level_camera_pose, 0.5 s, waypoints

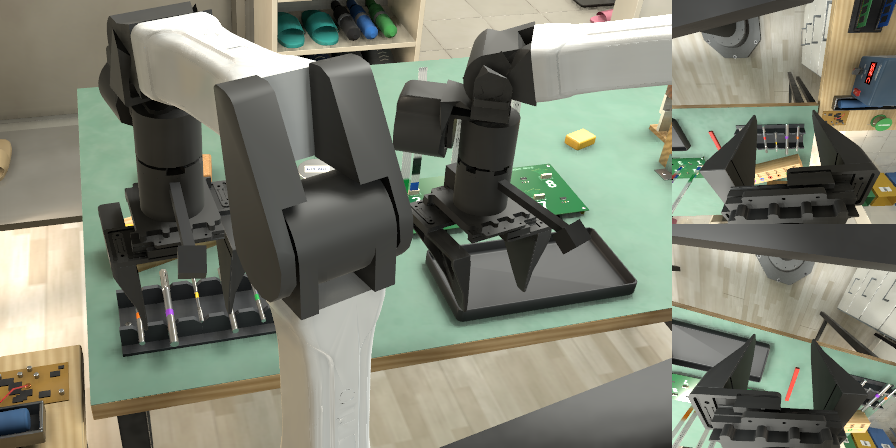R 198 589 668, 3 100 -4, -90 1 -44, 75. L -114 530 561, -2 100 -1, -94 -2 -34, 75. Camera 721, 3 60 80, 100 -5 0
R549647417503600496410501456075 L471633390498600499406498466075

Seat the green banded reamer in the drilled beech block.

R567646425502600496410500457075 L478649420500600496404499473021
